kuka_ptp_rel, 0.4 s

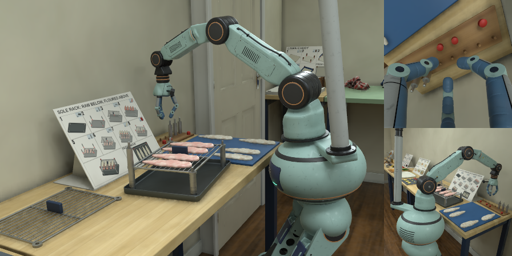R joints 40 43 66 6 66 -39, 474 -394 136, 0 1 -100, 100 -5 0, 33, tips 0 -25 147, 21 12 146, -21 12 146. Torso joints 286. Base. Camera 388 1421 495, -2 -97 -23, -100 3 -4

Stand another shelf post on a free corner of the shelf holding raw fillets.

PTP_REL {A1 5.73, A2 10.46, A3 -17.17, A4 0.25, A5 7.18, A6 -5.18}
GRIP(33.2)
